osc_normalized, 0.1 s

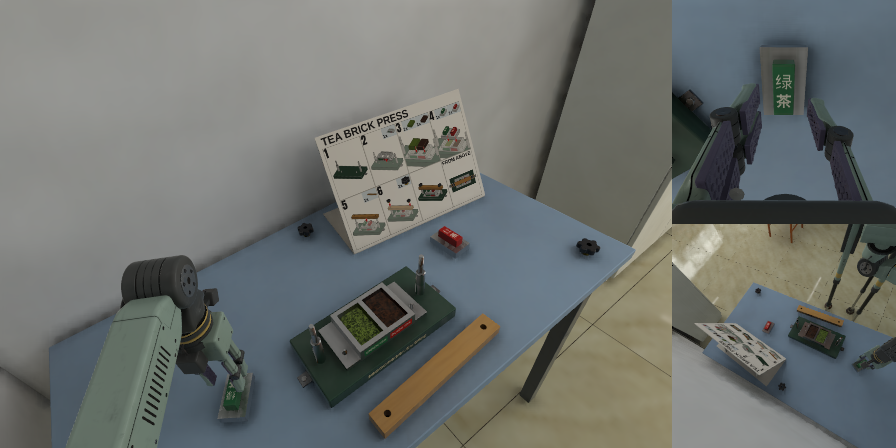R 723 108 86, 0 0 -100, 67 74 0, 42. Base. Camera 326 114 665, 61 -45 -65, -67 -74 -12

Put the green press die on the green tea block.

[-0.007, 0.002, -0.062, 0.000, 0.000, 0.000, 0.31, 0.000, 0.000, 0.000]
